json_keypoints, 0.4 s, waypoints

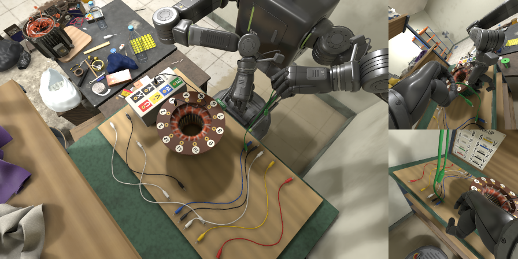R 302 153 154, -12 32 -94, 94 34 0, 15, tips 17 26 106, 17 67 107, 6 44 74, -10 40 66, -22 39 59. L 307 214 335, 20 -27 -94, -54 77 -34, 0, tips 18 -40 106, 19 -51 107, 7 -45 63, -10 -43 56, -22 -42 51. Base. Camera 687 294 832, -23 -29 -93, -74 67 -2
{"right": {"points": [316.4, 114.3, 266.7, 286.1, 147.2, 154.0, 318.5, 159.0, 154.0], "thumb": [17.2, 26.2, 106.1], "index": [17.2, 67.5, 107.5], "middle": [6.2, 43.8, 74.2], "ring": [-9.9, 40.2, 65.7], "little": [-21.7, 38.8, 59.3]}, "left": {"points": [282.2, 246.7, 448.0, 301.2, 221.5, 331.8, 312.1, 206.1, 338.6], "thumb": [18.4, -40.3, 106.3], "index": [19.3, -50.9, 107.3], "middle": [6.8, -44.7, 62.5], "ring": [-10.0, -43.0, 55.9], "little": [-21.8, -41.7, 51.1]}, "base": [0.0, 0.0, 0.000]}

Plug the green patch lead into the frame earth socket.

{"right": {"points": [317.2, 114.5, 266.5, 286.7, 147.4, 153.8, 319.2, 159.2, 153.8], "index": [17.1, 67.4, 107.4], "middle": [6.2, 43.9, 74.4], "ring": [-10.0, 39.9, 65.2], "little": [-21.4, 38.9, 59.3]}, "left": {"points": [282.5, 244.9, 537.3, 300.7, 219.1, 421.1, 311.5, 203.7, 427.9], "thumb": [19.7, -57.2, 94.4], "index": [23.0, -35.0, 95.5], "ring": [-10.1, -43.3, 55.7], "little": [-21.2, -41.0, 51.3]}, "base": [0.0, 0.1, 0.000]}
